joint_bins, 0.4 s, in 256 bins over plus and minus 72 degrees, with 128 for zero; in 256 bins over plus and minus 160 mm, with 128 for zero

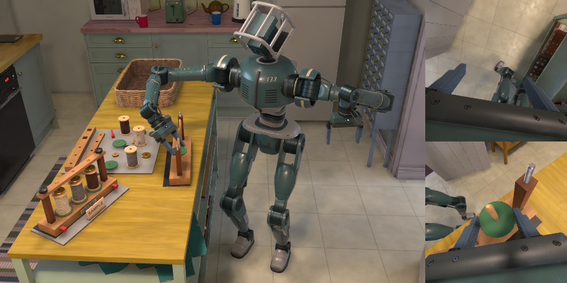R joints 96 56 -103 84 -46 65 -73, 514 -212 130, 1 67 -74, 100 -1 0, 64. L joints 114 97 -87 120 -79 115 -126, 289 441 219, 0 1 -100, 48 -87 -1, 110. Torso joints 410. Base. Camera 1911 735 1179, -75 -41 -52, -47 88 -3

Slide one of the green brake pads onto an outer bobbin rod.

117 126 124 125 129 118 118 114 128 128 128 128 128 128 128 255 128 128 128 128
